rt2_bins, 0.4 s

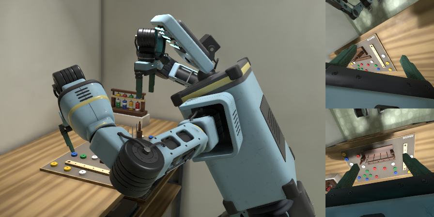R 364 33 311, 0 0 -100, 0 100 0, 110. L 392 377 225, -4 -41 -91, 68 66 -32, 110. Base. Camera -96 1140 573, 32 -91 -26, -94 -34 5

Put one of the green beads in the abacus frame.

0 128 128 128 128 128 128 0 153 81 126 140 114 64 0 128 128 128
